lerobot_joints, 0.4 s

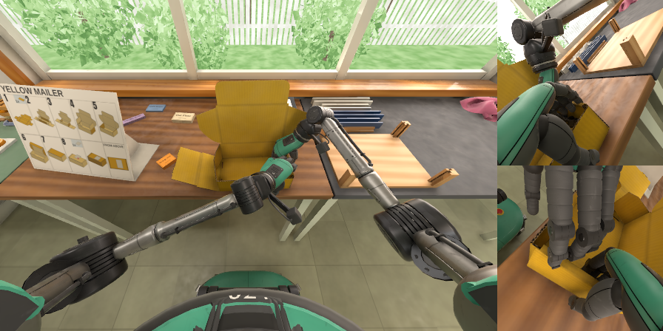R joints 43 23 -30 78 61 -92 -66, 516 -143 803, 0 -18 -98, -3 98 -18, 16, tips 15 32 125, 21 63 125, 4 63 126, -12 62 122, -27 65 109. L joints 33 22 -65 116 -1 -56 41, 419 -116 851, 30 -24 -92, -73 57 -39, 73, tips 15 -3 124, 22 -94 125, 3 -88 125, -13 -91 122, -27 -93 108. Torso joints 255. Base. Head 0 45. Camera 127 0 1301, 62 0 -79, -1 -100 0
{"right_j1.pos": 43.4, "right_j2.pos": 22.8, "right_j3.pos": -30.4, "right_j4.pos": 78.4, "right_j5.pos": 60.6, "right_j6.pos": -91.9, "right_j7.pos": -65.9, "right_grip.pos": 17, "right_thumb_x.pos": 14.8, "right_thumb_y.pos": 31.5, "right_thumb_z.pos": 124.6, "right_index_x.pos": 20.8, "right_index_y.pos": 62.7, "right_index_z.pos": 125.4, "right_middle_x.pos": 4.1, "right_middle_y.pos": 62.7, "right_middle_z.pos": 125.9, "right_ring_x.pos": -12.5, "right_ring_y.pos": 62.1, "right_ring_z.pos": 121.7, "right_little_x.pos": -27.3, "right_little_y.pos": 64.7, "right_little_z.pos": 109.4, "left_j1.pos": 32.8, "left_j2.pos": 21.6, "left_j3.pos": -64.7, "left_j4.pos": 115.7, "left_j5.pos": -1.2, "left_j6.pos": -55.8, "left_j7.pos": 40.5, "left_grip.pos": 77, "left_thumb_x.pos": 15.0, "left_thumb_y.pos": -2.6, "left_thumb_z.pos": 124.2, "left_index_x.pos": 21.7, "left_index_y.pos": -94.4, "left_index_z.pos": 124.9, "left_middle_x.pos": 3.4, "left_middle_y.pos": -87.8, "left_middle_z.pos": 125.1, "left_ring_x.pos": -12.6, "left_ring_y.pos": -91.4, "left_ring_z.pos": 122.1, "left_little_x.pos": -27.4, "left_little_y.pos": -93.0, "left_little_z.pos": 107.8, "t1.pos": 254.8, "forward.pos": 0.0, "left.pos": 0.0, "turn_left.pos": 0.0, "pan.pos": -0.4, "tilt.pos": 45.4}

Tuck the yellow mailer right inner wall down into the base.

{"right_j1.pos": 43.5, "right_j2.pos": 22.8, "right_j3.pos": -30.4, "right_j4.pos": 78.5, "right_j5.pos": 60.6, "right_j6.pos": -92.0, "right_j7.pos": -65.8, "right_grip.pos": 37, "right_thumb_x.pos": 14.8, "right_thumb_y.pos": 22.5, "right_thumb_z.pos": 124.6, "right_index_x.pos": 20.8, "right_index_y.pos": 71.3, "right_index_z.pos": 125.4, "right_middle_x.pos": 4.1, "right_middle_y.pos": 73.2, "right_middle_z.pos": 124.9, "right_ring_x.pos": -12.5, "right_ring_y.pos": 71.1, "right_ring_z.pos": 121.7, "right_little_x.pos": -27.3, "right_little_y.pos": 73.7, "right_little_z.pos": 109.4, "left_j1.pos": 37.9, "left_j2.pos": 24.9, "left_j3.pos": -60.5, "left_j4.pos": 123.4, "left_j5.pos": 8.1, "left_j6.pos": -62.7, "left_j7.pos": 39.1, "left_grip.pos": 56, "left_thumb_x.pos": 15.0, "left_thumb_y.pos": -13.5, "left_thumb_z.pos": 124.2, "left_index_x.pos": 21.2, "left_index_y.pos": -89.5, "left_index_z.pos": 125.6, "left_middle_x.pos": 3.6, "left_middle_y.pos": -79.5, "left_middle_z.pos": 125.1, "left_ring_x.pos": -12.6, "left_ring_y.pos": -79.9, "left_ring_z.pos": 121.1, "left_little_x.pos": -27.4, "left_little_y.pos": -81.2, "left_little_z.pos": 109.1, "t1.pos": 253.8, "forward.pos": -0.1, "left.pos": -0.1, "turn_left.pos": 0.0, "pan.pos": -0.4, "tilt.pos": 45.4}
